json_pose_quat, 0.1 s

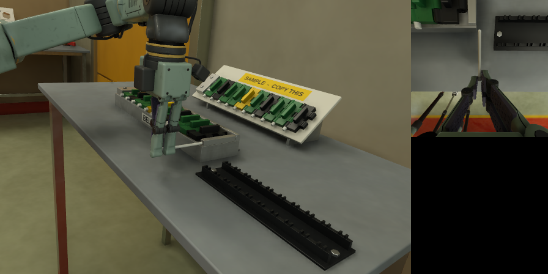R 518 -272 56, 1 0 -100, -1 -100 0, 7. Base. Camera 243 -734 269, 59 73 -34, 80 -60 11
{"arm": {"position": [0.518, -0.272, 0.056], "rotation": [0.002, 1.000, -0.007, 0.003], "gripper": 0.007}, "base": [0.000, 0.000, 0.000]}

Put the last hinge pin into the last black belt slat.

{"arm": {"position": [0.519, -0.231, 0.054], "rotation": [-0.001, 1.000, -0.006, 0.000], "gripper": 0.000}}
